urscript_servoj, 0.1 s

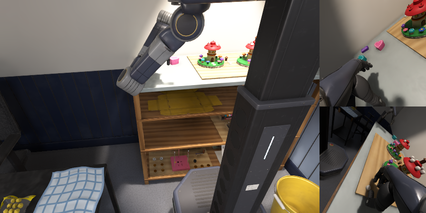R joints 87 68 -81 71 103 -94 -94, 380 -445 895, 0 0 -100, 20 98 0, 13, tips 18 27 107, 17 67 107, 7 43 75, -10 40 66, -21 39 59. L joints 71 46 -73 130 36 -98 32, 407 233 975, 0 0 -100, -100 0 0, 96, tips 15 12 123, 21 -106 124, 4 -106 125, -13 -107 122, -28 -104 102. Torso joints 585. Base. Camera -532 367 1303, 83 -8 -55, -11 -99 -3
servoj([1.5099, 1.1911, -1.4215, 1.2467, 1.8053, -1.6324, -1.6386]) # right
rq_move(221) # right
set_thumb([0.018, 0.027, 0.107]) # right
set_index([0.017, 0.067, 0.107]) # right
set_middle([0.007, 0.043, 0.075]) # right
set_ring([-0.010, 0.040, 0.066]) # right
set_little([-0.021, 0.039, 0.059]) # right
servoj([1.2411, 0.7971, -1.2753, 2.2717, 0.6285, -1.7018, 0.5599]) # left
rq_move(0) # left
set_thumb([0.015, 0.012, 0.123]) # left
set_index([0.021, -0.106, 0.124]) # left
set_middle([0.004, -0.106, 0.125]) # left
set_ring([-0.013, -0.107, 0.122]) # left
set_little([-0.028, -0.104, 0.102]) # left
set_torso([0.585])
set_base([0.000, 0.000, 0.0000])

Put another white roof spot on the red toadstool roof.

servoj([1.5049, 1.1702, -1.4302, 1.2326, 1.7878, -1.6195, -1.6544]) # right
rq_move(220) # right
set_middle([0.007, 0.043, 0.074]) # right
